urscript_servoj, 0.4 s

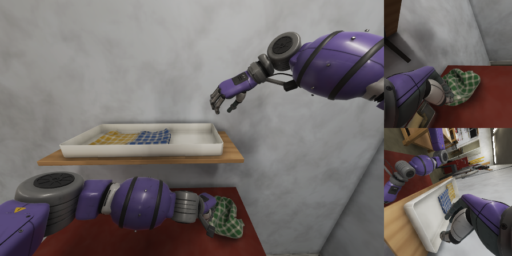R joints 128 38 -91 70 -52 67 100, 573 -115 524, 59 11 -80, -19 98 0, 30, tips 15 24 124, 21 69 126, 4 69 125, -12 70 122. L joints 90 23 -106 102 33 -49 69, 466 -64 117, 9 -6 -99, -81 58 -11, 0, tips 15 -43 125, 22 -50 125, 4 -51 126, -13 -47 122. Torso joints 524. Base. Head 0 20. Camera 115 0 621, 94 0 -34, 0 -100 0
servoj([2.2305, 0.6679, -1.5882, 1.2168, -0.9051, 1.1615, 1.7436]) # right
rq_move(174) # right
set_thumb([0.015, 0.024, 0.124]) # right
set_index([0.021, 0.069, 0.126]) # right
set_middle([0.004, 0.069, 0.125]) # right
set_ring([-0.012, 0.070, 0.122]) # right
servoj([1.5691, 0.3961, -1.8491, 1.7735, 0.5758, -0.8468, 1.2013]) # left
rq_move(255) # left
set_thumb([0.015, -0.043, 0.125]) # left
set_index([0.022, -0.050, 0.125]) # left
set_middle([0.004, -0.051, 0.126]) # left
set_ring([-0.013, -0.047, 0.122]) # left
set_torso([0.524])
set_base([0.000, 0.000, 0.0000])
set_head([-0.0010, 0.3508])

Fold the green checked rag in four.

servoj([2.2336, 0.6681, -1.5880, 1.2179, -0.9060, 1.1619, 1.7454]) # right
rq_move(175) # right
set_index([0.021, 0.070, 0.126]) # right
servoj([1.6365, 0.4526, -1.7735, 2.0590, 0.5654, -1.1536, 1.3874]) # left
set_thumb([0.017, -0.066, 0.115]) # left
set_index([0.020, -0.039, 0.121]) # left
set_middle([0.005, -0.043, 0.122]) # left
set_ring([-0.013, -0.048, 0.122]) # left
